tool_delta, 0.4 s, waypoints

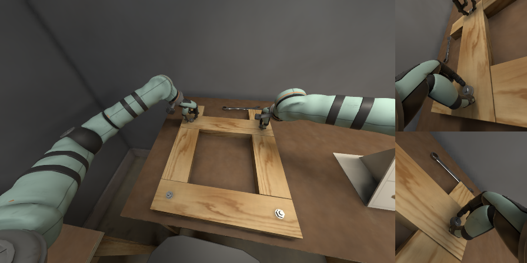R 263 410 402, 0 100 0, 18 0 98, 11, tips 13 23 104, 13 57 105, 5 37 61. L -43 407 454, 0 100 -1, -91 -1 -42, 15, tips 13 -19 104, 13 -56 105, 6 -38 53. Base. Camera 460, -3 74 67, 100 3 0

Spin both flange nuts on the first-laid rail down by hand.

R500500500499501411505t499495501i499503501m500500501 L500501501501501413499t499500500i499498501m500500507 B500500500
